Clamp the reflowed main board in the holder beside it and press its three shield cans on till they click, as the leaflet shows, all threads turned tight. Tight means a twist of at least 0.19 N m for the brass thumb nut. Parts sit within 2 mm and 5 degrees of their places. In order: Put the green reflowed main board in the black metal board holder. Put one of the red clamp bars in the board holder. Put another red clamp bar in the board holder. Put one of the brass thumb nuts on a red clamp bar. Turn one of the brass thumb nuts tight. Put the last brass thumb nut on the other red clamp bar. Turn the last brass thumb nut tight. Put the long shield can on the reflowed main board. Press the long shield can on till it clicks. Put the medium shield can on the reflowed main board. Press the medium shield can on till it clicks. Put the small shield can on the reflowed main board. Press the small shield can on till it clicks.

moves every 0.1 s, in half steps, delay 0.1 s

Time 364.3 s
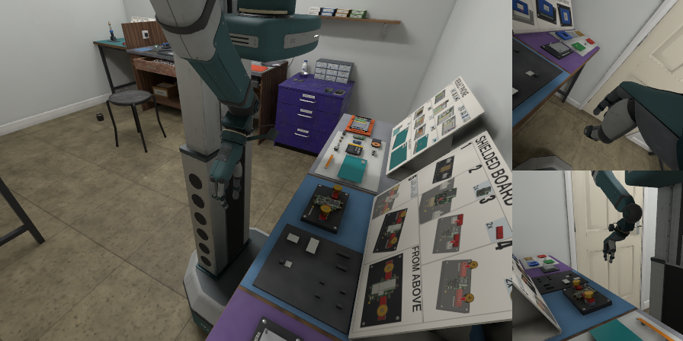C535 R491599365511599491446499416015t515526624i515568626m506543575e474480344

R499500499 B505501526
B504501519
B502501512
B502501505
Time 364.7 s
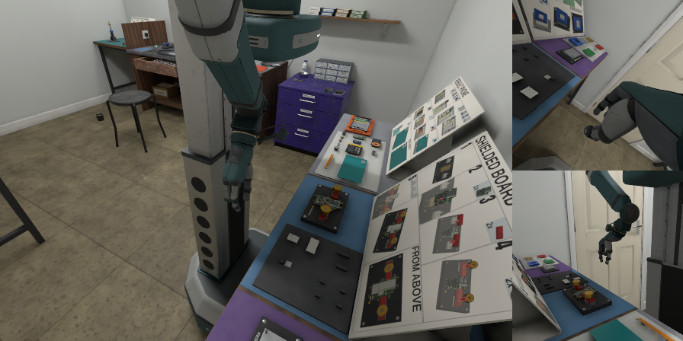C535 R497599363512599492452499412015t515526624i515568626m506543575e483480341

B508501502
B521501500
B535501497
B548500493
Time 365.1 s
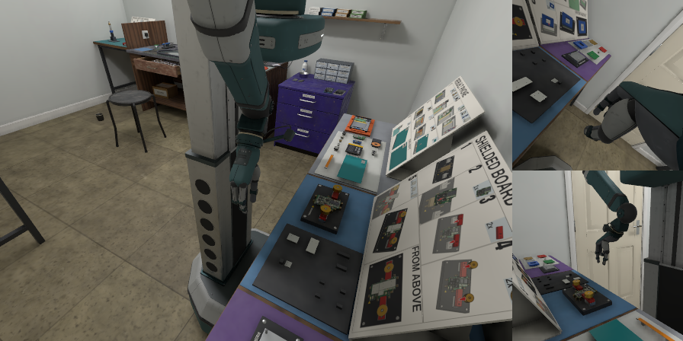C535 R505599360512599492454499411015t515526624i515568626m506543575e493480337

B556500493
B559500495
R498500501 B558500495
B553499495
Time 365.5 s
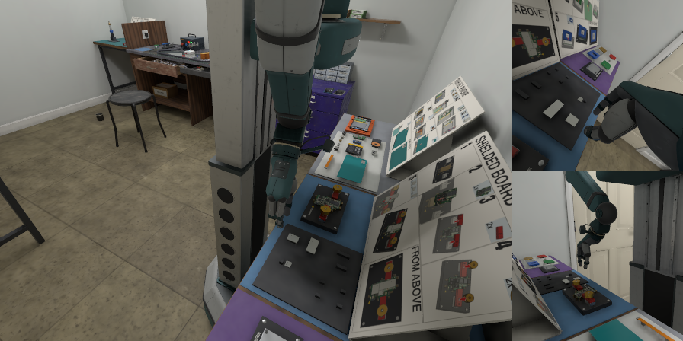C535 R527600348512599492454499411015t515526624i515568626m506543575e514480326

B544499495
B531499497
B516499498
hold
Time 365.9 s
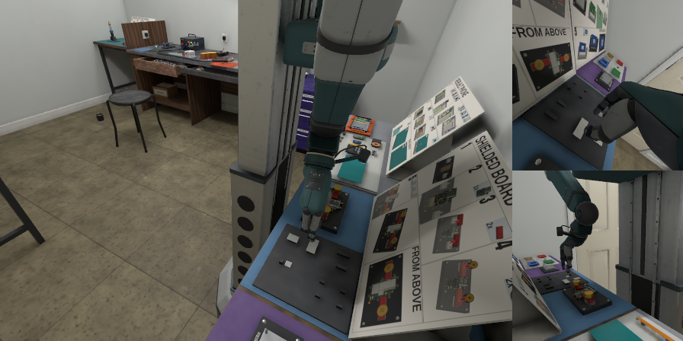C535 R539600342511599492453499412015t515526624i515568626m506543575e525480319

hold
hold
hold
hold
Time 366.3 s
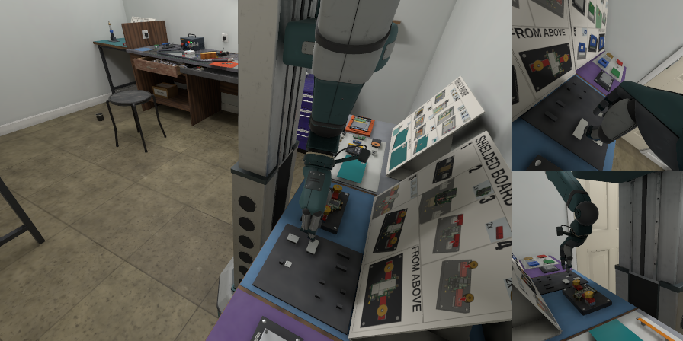C535 R538600342512599492453499412015t515526624i515568626m506543575e525480319

hold
hold
hold
R500504500 B500500500
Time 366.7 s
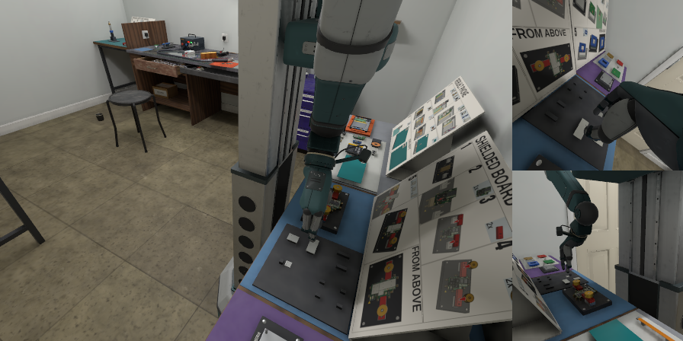C535 R538600342512599492453499412015t515526624i515568626m506543575e525480319

R500508500
R500514500500500500500
R499518498
R499520498
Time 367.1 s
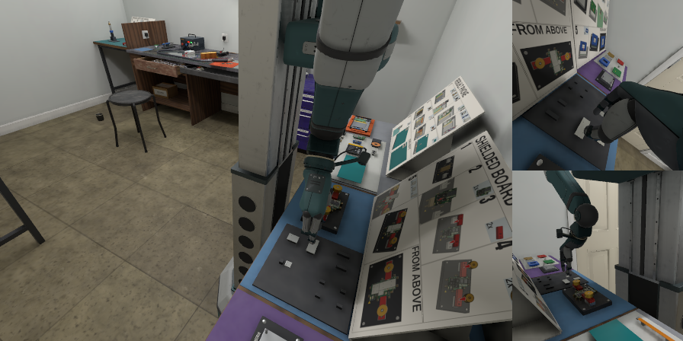C535 R538602342512599492453499412015t515526624i515568626m506543575e525483319

R498518501
R500518500
R500518500
R499516498
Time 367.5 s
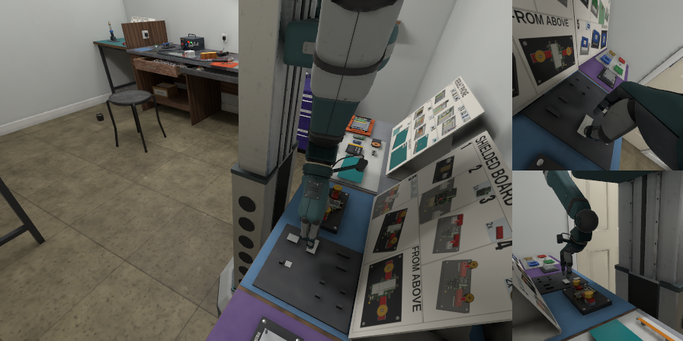C535 R538606342512599492453499412015t515526624i515568626m506543575e525486319

R499514498
R500510500
R500506500
hold
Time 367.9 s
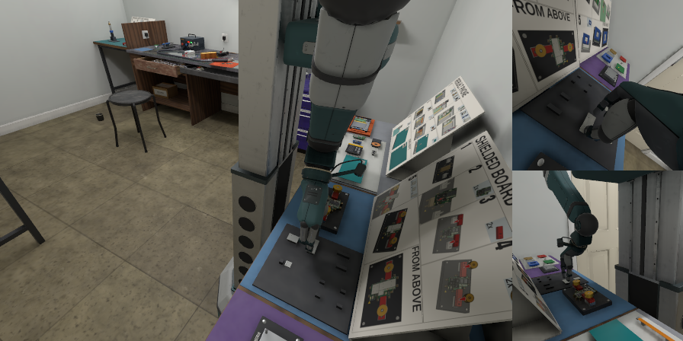C535 R538609342512599492453499412015t515526624i515568626m506543575e525488320

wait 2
R500500500
R501502502501498502500
R502504503
R501504502500500500500
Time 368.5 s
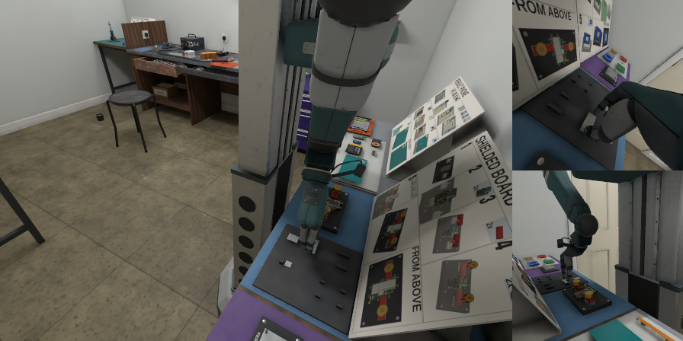C535 R538609342511599493454499411015t515526624i515568626m506543575e525489320

R500504500
hold
R500502500
R501502502
R501502502
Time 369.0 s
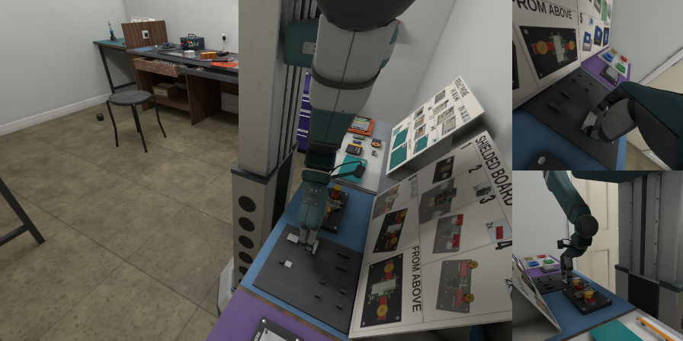C535 R538610342511599493453499412015t515526624i515568626m506543575e525490320

R500502500
hold
R500500500
hold
Rt500499500
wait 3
Rt500504501i500494500
hold
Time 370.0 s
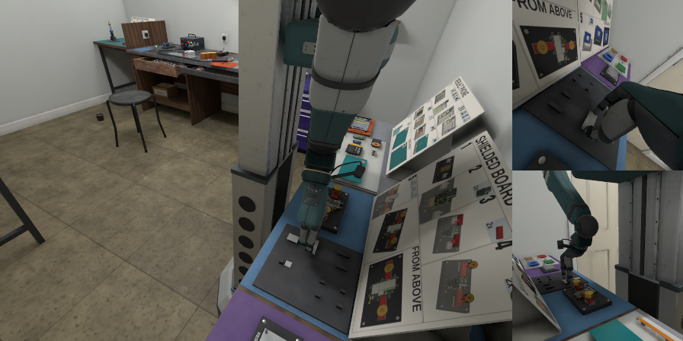C535 R538610342511599493453499412015t515526624i515568626m506543575e525490320

Rt500505500i500494500
Rt500503499i500496499
Rt501507498i501492498m500500498
Rt501508498m500500497
Rm500500497
Rm500500497
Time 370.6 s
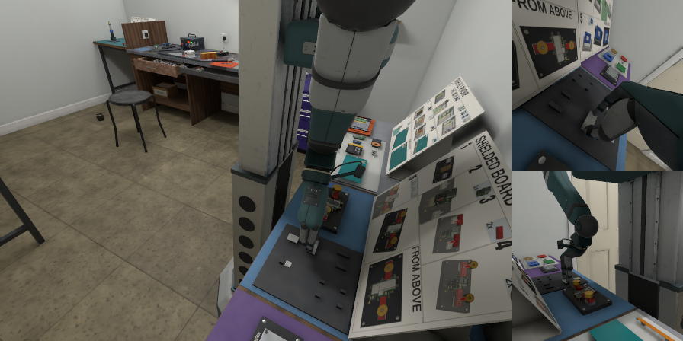C535 R538610342511599493453499412013t515526625i515565626m506543572e525489320

Rm500500497
hold
Rm500500497
hold
R500500500m500500497
R500498500
R500496500
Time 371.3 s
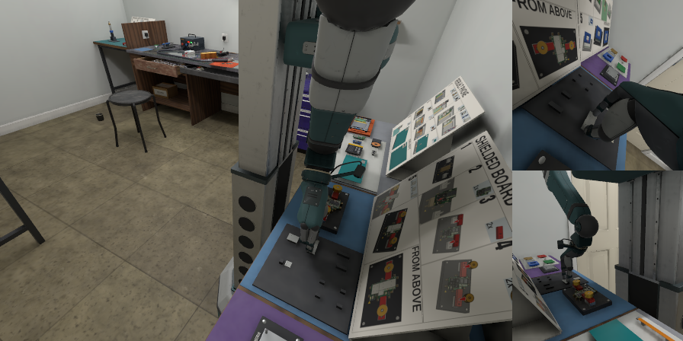C535 R538610342511599493453499412013t515526625i515565626m507543567e525489320

R500494500
R502492499
R502492499
R500490500
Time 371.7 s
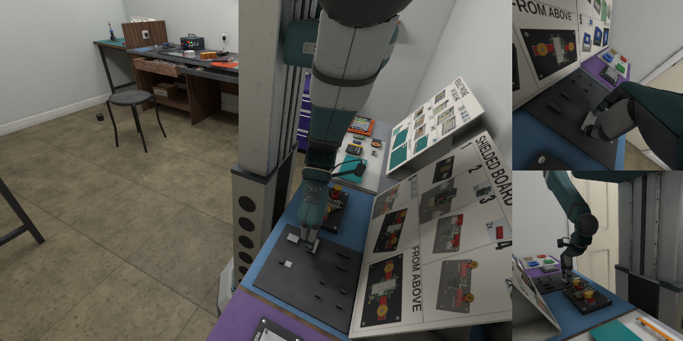C535 R538608342512599493453499412013t515526625i515565626m507543566e525488319

R500492500
R500496500
hold
hold
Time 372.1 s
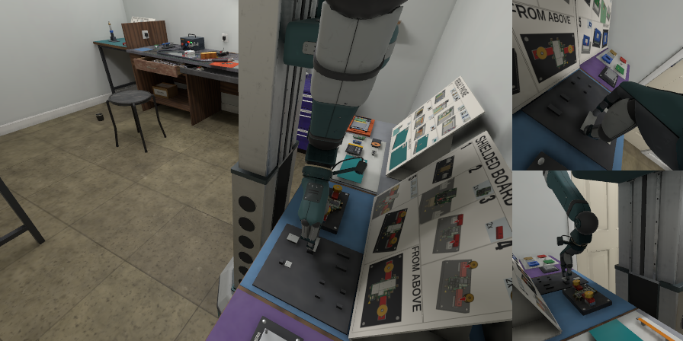C535 R538607342512599493453499412013t515526625i515565626m507543566e525487319

R499490496
R497482487
R494480469
R489482453499502498500
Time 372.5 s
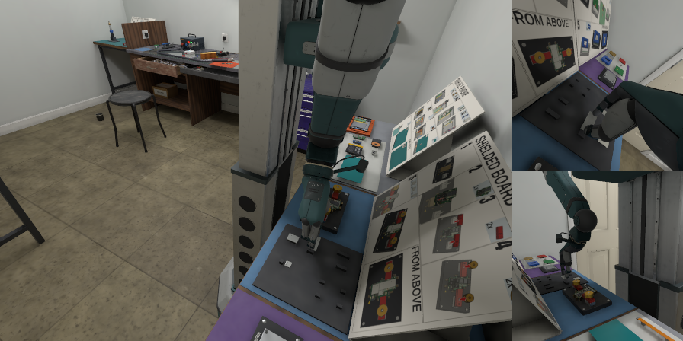C535 R537604339512599493454499411013t515526625i515565626m507543566e525482319

R487482444
R485482443499502498500
R485482443499502498500
R487484444499502498500
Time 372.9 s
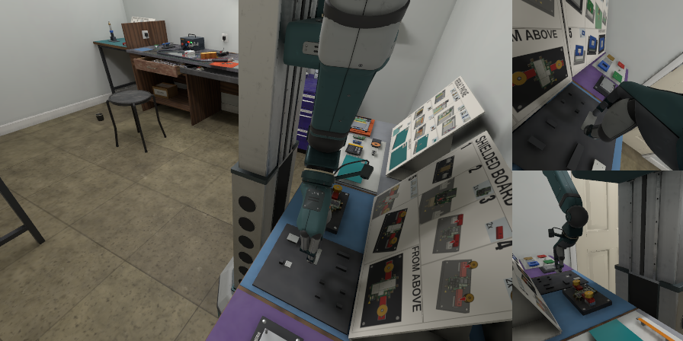C535 R535601328513599492452499412013t515526625i515565626m507543566e526473319

R487486451499502498500
R490488462499502498500
R495490474499502498500
R496494482
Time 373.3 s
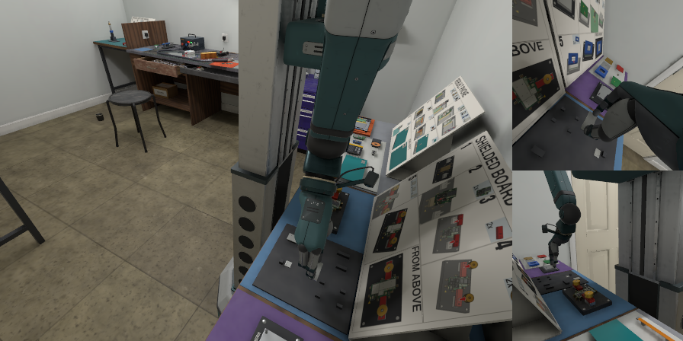C535 R532598318514599491451499413013t515526625i515565626m507543566e527465320

hold
hold
hold
R500500500 B499500502
B497500506
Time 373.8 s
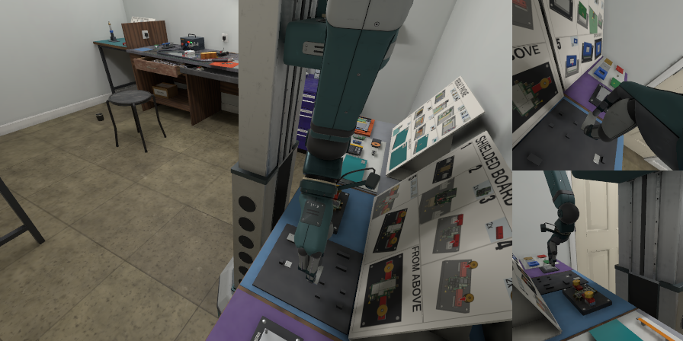C535 R532598317514599490451499413013t515526625i515565626m507543566e527464320

B495500513
B492500520
B488500527
B485500534
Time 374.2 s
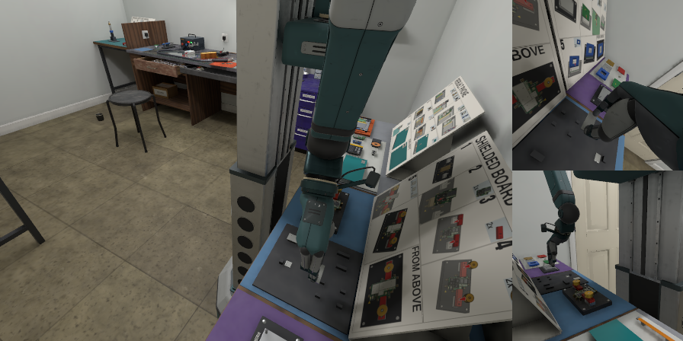C535 R534598318515599491455499411013t515526625i515565626m507543566e528464321

B482499540
B480499547
B477499552
B475499557
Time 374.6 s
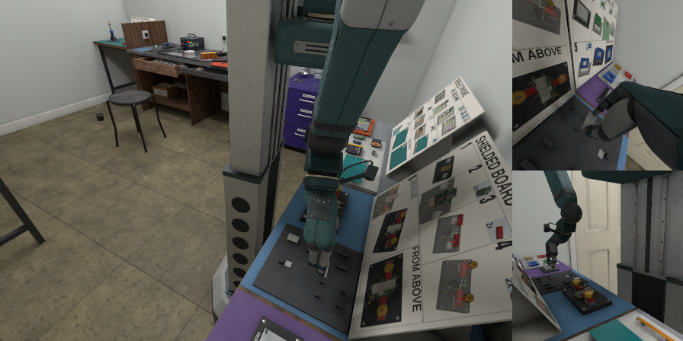C535 R538598322516599493466499406013t515526625i515565626m507543566e533464324

R500500500 B473498562
R503500501 B470498568
B468498570
B467498574
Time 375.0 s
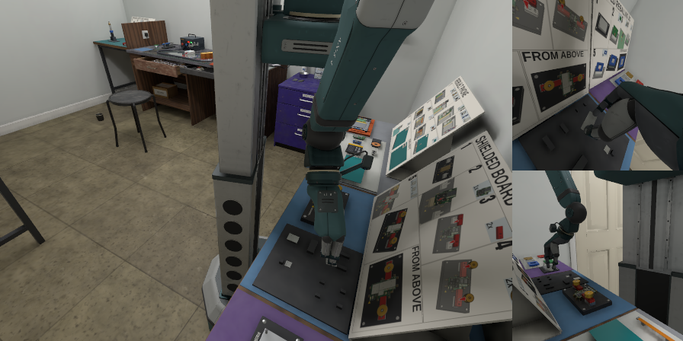C535 R543598327517598496482499402013t515526625i515565626m507543566e537464328

B466497578
B465497581
B464497582
B463497583
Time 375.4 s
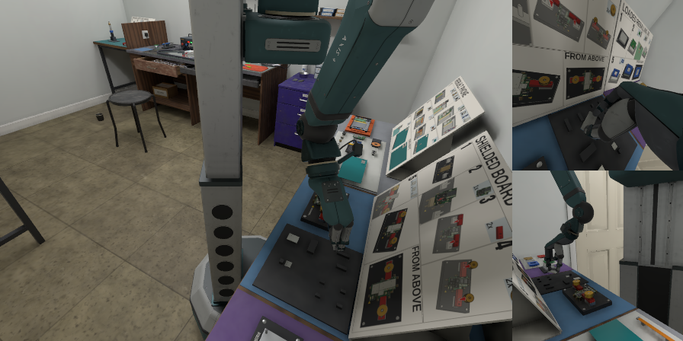C535 R548598337517598500508499400013t515526625i515565626m507543566e542464337

B462497586
B462497585
B462497586
B462497585
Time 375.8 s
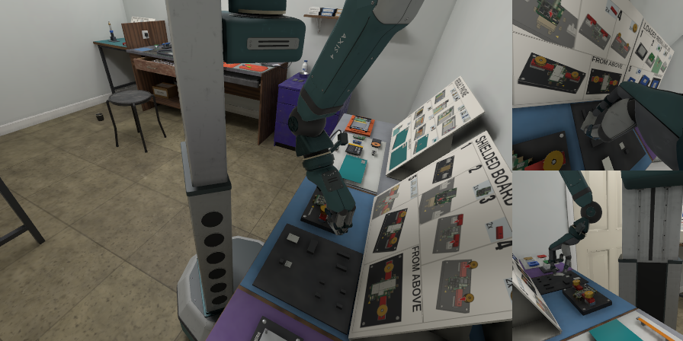C535 R550598348517598504533499406013t515526625i515565626m507543566e545464347

B463497585
B464497582
B464497580
B465497577
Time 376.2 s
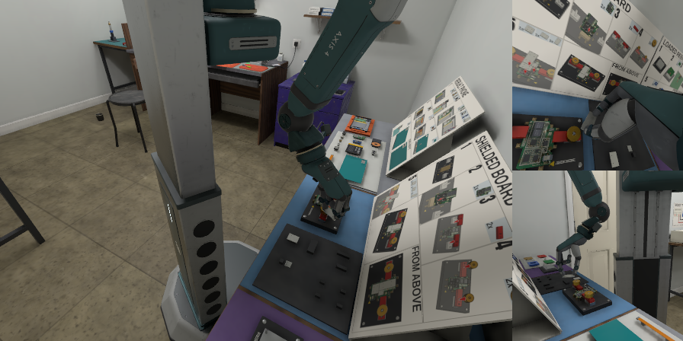C535 R550598357515598508553499415013t515526625i515565626m507543566e545464354

B468497574
B470497570
B471498565
B473498559
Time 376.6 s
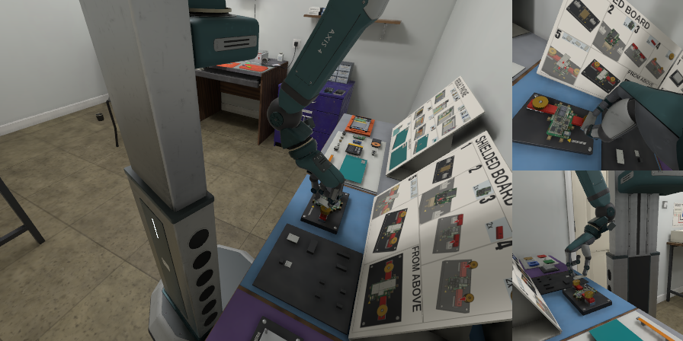C535 R548598367513598511571499429013t515526625i515565626m507543566e544464362

B475498556
B478498550
B480498544
R501500499 B483499538
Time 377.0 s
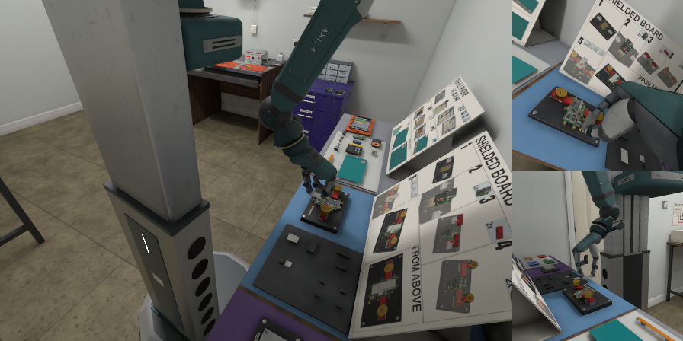C535 R545598373511598513581499442013t515526625i515565626m507543566e542464368

B486499532
B489499526
B492499521
B495499514
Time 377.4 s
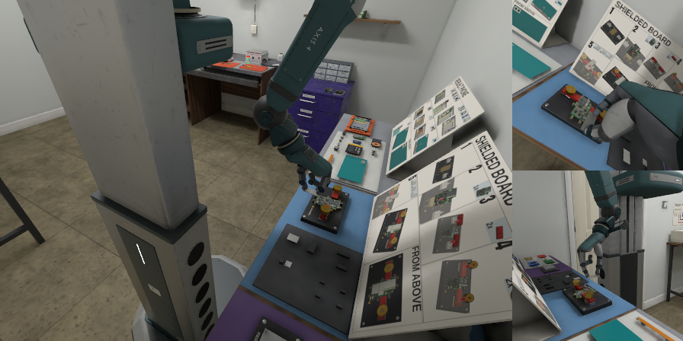C535 R543598376510598514587499451013t515526625i515565626m507543566e540464371

hold
R500500500
hold
hold
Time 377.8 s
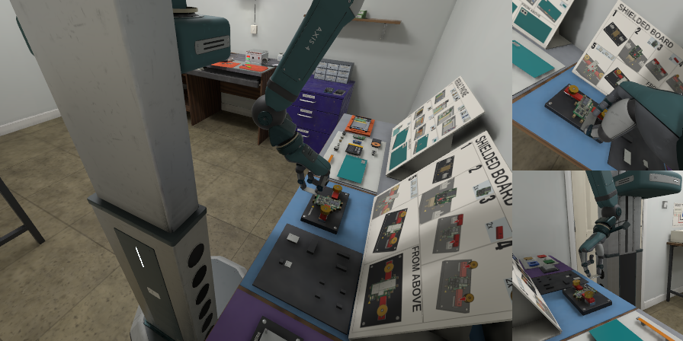C535 R542598377509599514588499452013t515526625i515565626m507543566e540464372

hold
R507500500500500497500 B500500500
R516502501498498494500
R524504499497498490500
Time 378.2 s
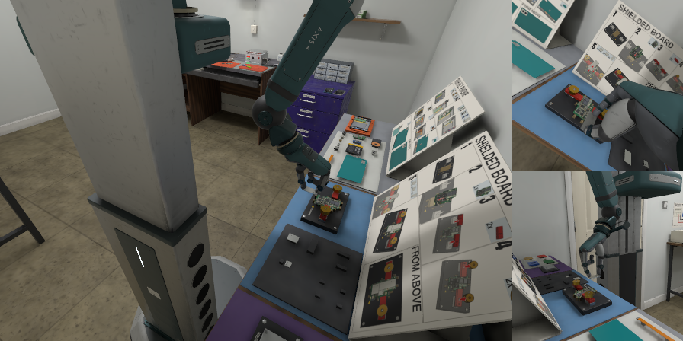C535 R543598377511598514588497452013t515526625i515565626m507543566e540464372

R532504498497498487500
R536502498496498485500
R534504499497498487500
R533510497499500488500
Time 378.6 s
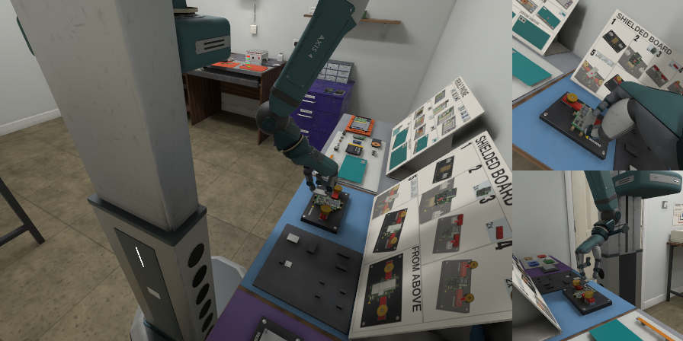C535 R549598376518598512588489453013t515526625i515565626m507543566e540467373

R529514495498500491500
R522516493
R517516492
R508514494500502500500
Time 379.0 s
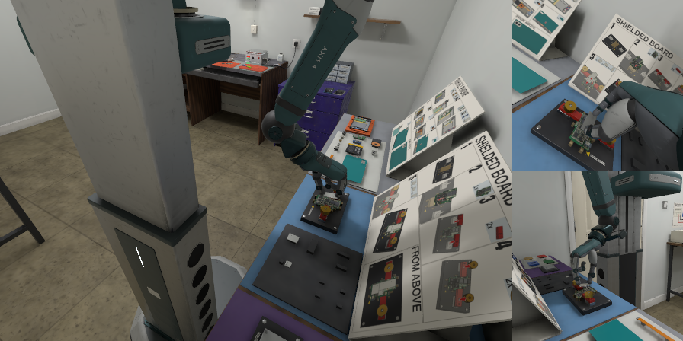C535 R556601375524596511587483454013t515526625i515565626m507543566e541472373

R505508496
R503504498
hold
hold
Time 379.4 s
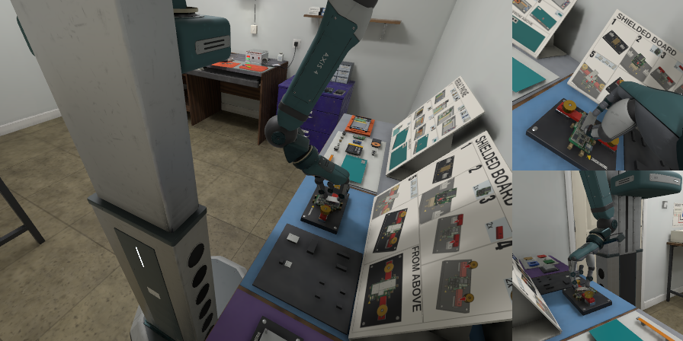C535 R557603375524596511587483453013t515526625i515565626m507543566e541473373

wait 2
R501500502501500504500
R503500500503500508500
R506502501503500510500
R506504501504500512500
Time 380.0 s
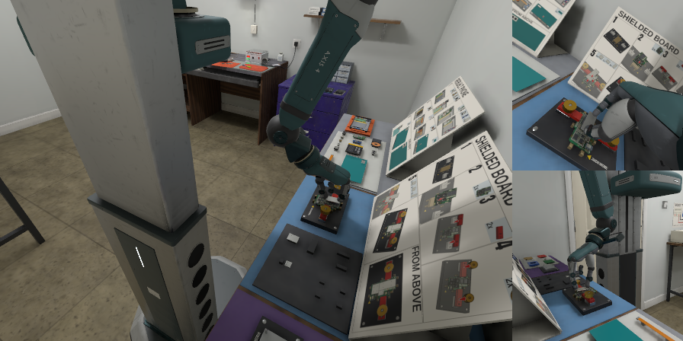C535 R558603375521597512587487453013t515526625i515565626m507543566e541471373

R507504500504500512500
R507502500503500510500
R504504502503500510500
R501506502503502508500
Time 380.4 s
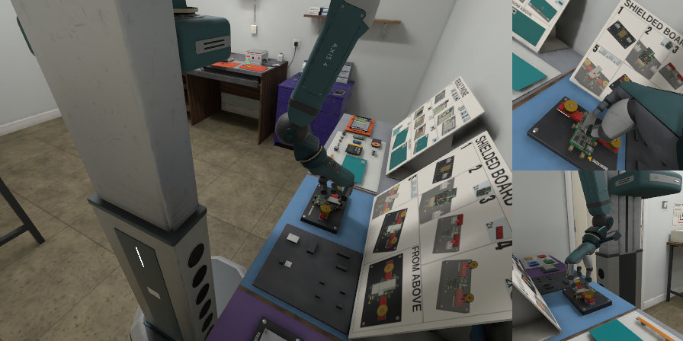C535 R559604375513598515588496453013t515526625i515565626m507543566e541468373

R503504500
R502504499501500502500
hold
hold
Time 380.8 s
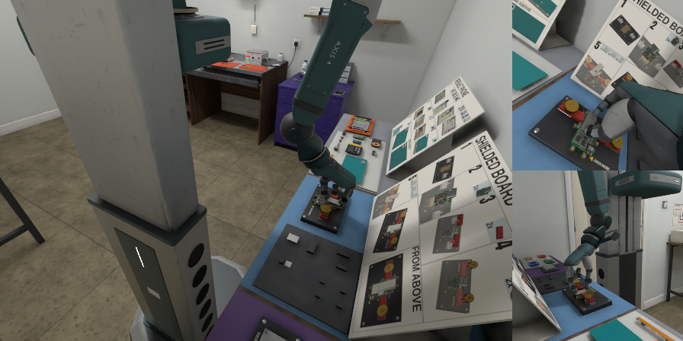C535 R559605375510598516588499452013t515526625i515565626m507543566e541468373

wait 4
R500502503
hold
R498504501
R498502501
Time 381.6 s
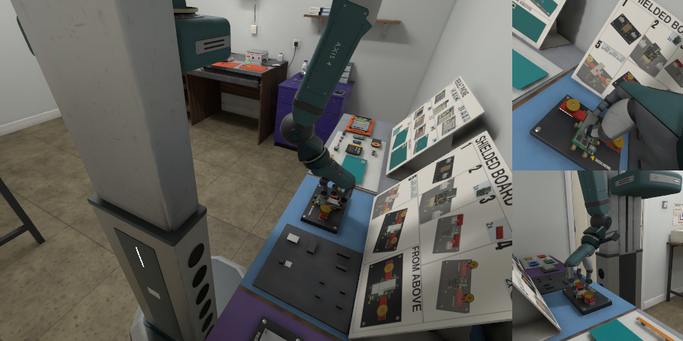C535 R559606375510598516588499452013t515526625i515565626m507543566e541468374

hold
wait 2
R498502501
hold
hold
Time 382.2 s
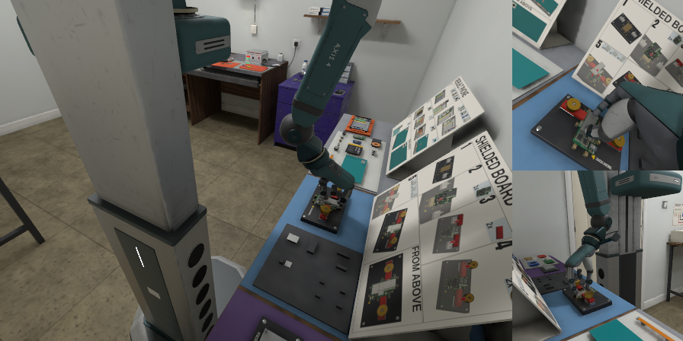C535 R559606376510598516588499452013t515527625i515565626m507543566e541469374

R500502500
hold
R500502500
hold
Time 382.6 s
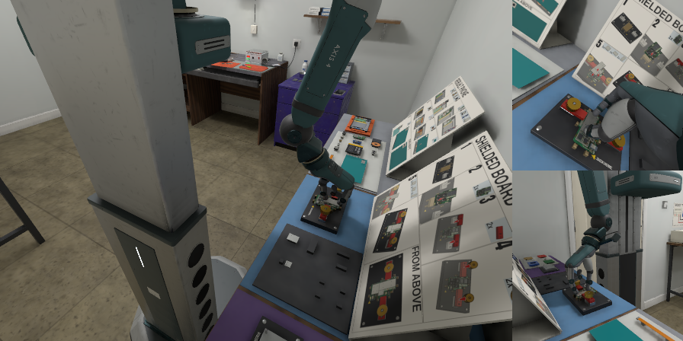C535 R559606375510598516588499452013t515526625i515565626m507543566e541469374

R500502500
R500500500
hold
hold
hold
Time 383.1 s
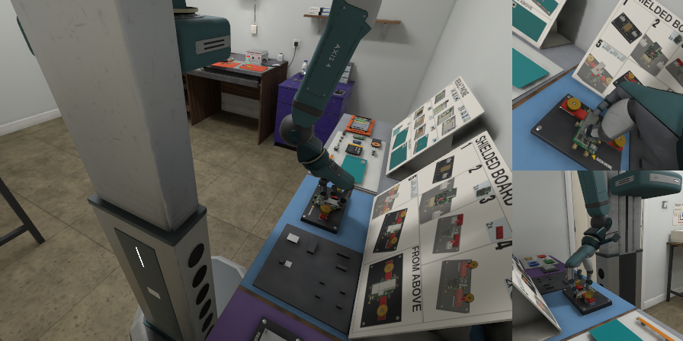C535 R559606375510598516588499452013t515526625i515565626m507543566e541469374

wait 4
R500502500
hold
R500502500
hold
R500504500
hold
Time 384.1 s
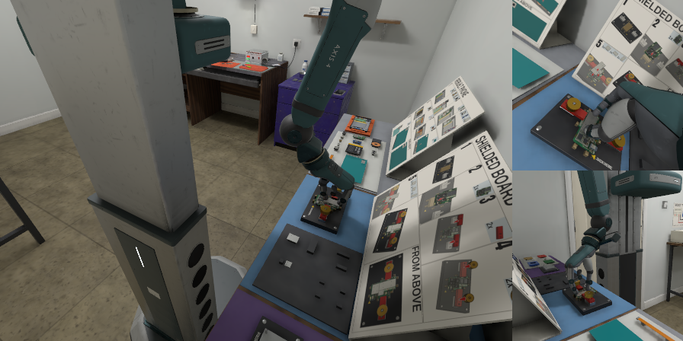C535 R559606375510598516588499452013t515526625i515565626m507543566e541469374

hold
R500506500
hold
hold
hold
R500508500
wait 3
R500510500
hold
R500500500
hold
hold
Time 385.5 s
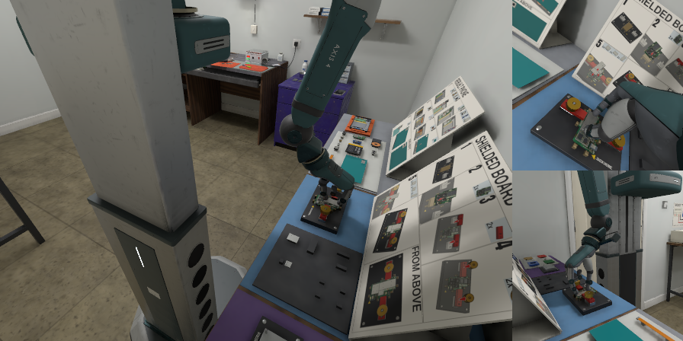C535 R559606375510598516588499452013t516527625i515565626m507543566e541469374

hold
hold
hold
Rt500508498m500501499
Rt500506498i501495498m500501501
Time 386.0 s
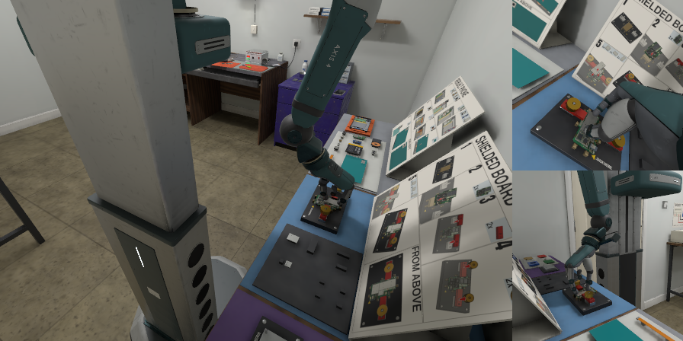C535 R559606375510598516588499452013t516526625i515565626m507543566e541469374

Rt500502499i500499499m500499503
Rt500499499i500502499m500499508
Rt499499500i499503500
hold
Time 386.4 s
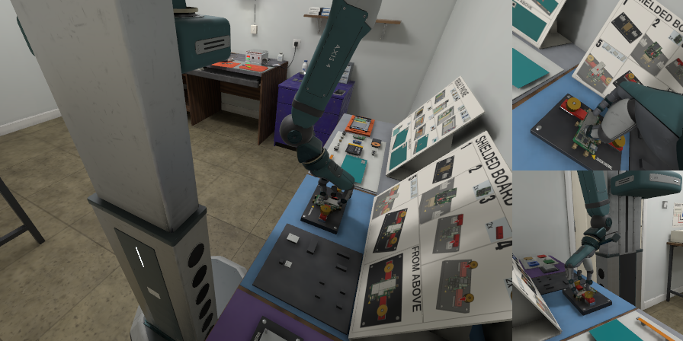C535 R559606375510598516588499452013t516526624i515566625m507543571e541469374

hold
Rm500501501
Rt500499500
hold
hold
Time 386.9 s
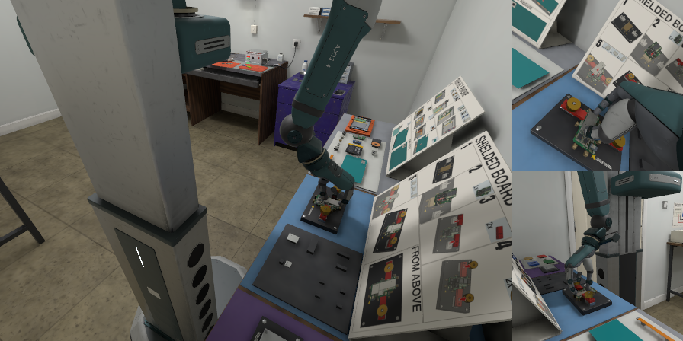C535 R559606375510598516588499452016t515525624i515569626m507544574e541469374

R500498500
R500496500
R500494503
R500494503
R502494503
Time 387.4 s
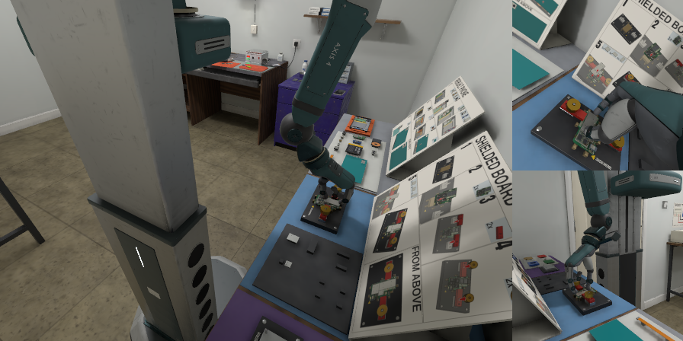C535 R559605376510598516588499452016t515525624i515569626m507544574e541468374

R502496503
hold
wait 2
Rt500505500i500493500
R501500502500498500500
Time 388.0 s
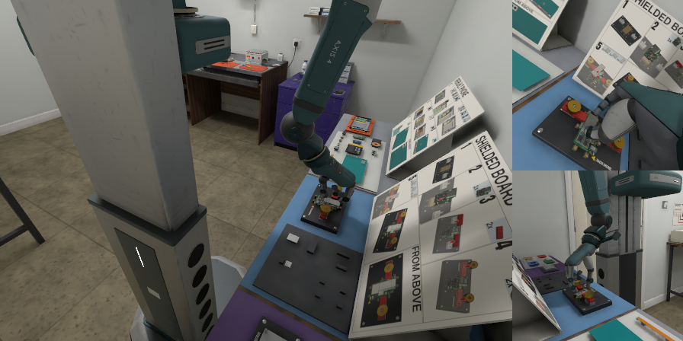C535 R559605376510598517588499453016t515525624i515569626m507544574e541467374

Ri501493499
R503500500t500504500
R503498500500500500500t500499500
R500498500t500503499i500495499m500500499
